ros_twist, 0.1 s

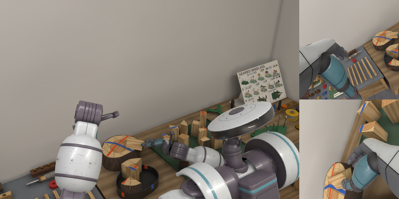R 743 29 125, 70 69 -18, 56 -69 -46, 50, tips 21 23 153, 30 93 155, 6 93 154. L 433 476 516, 0 0 -100, -100 0 0, 119, tips 21 14 152, 30 -130 154, 6 -130 154. Base. Camera -607 812 1368, 73 -44 -52, -52 -85 -1

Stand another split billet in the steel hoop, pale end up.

right_twist: {linear: {x: 0.041, y: 0.037, z: -0.015}, angular: {x: -0.05, y: 0.05, z: 0.06}}
right_gripper: {position: 0.050}
right_thumb: {thumb_x: 0.000, thumb_y: 0.000, thumb_z: 0.000}
right_index: {index_x: 0.000, index_y: 0.000, index_z: 0.000}
right_middle: {middle_x: 0.000, middle_y: 0.000, middle_z: 0.000}
left_twist: {linear: {x: 0.000, y: 0.000, z: 0.000}, angular: {x: 0.00, y: 0.00, z: 0.00}}
left_gripper: {position: 0.119}
left_thumb: {thumb_x: 0.000, thumb_y: 0.000, thumb_z: 0.000}
left_index: {index_x: 0.000, index_y: 0.000, index_z: 0.000}
left_middle: {middle_x: 0.000, middle_y: 0.000, middle_z: 0.000}
cmd_vel: {linear: {x: 0.000, y: 0.000}, angular: {z: 0.00}}
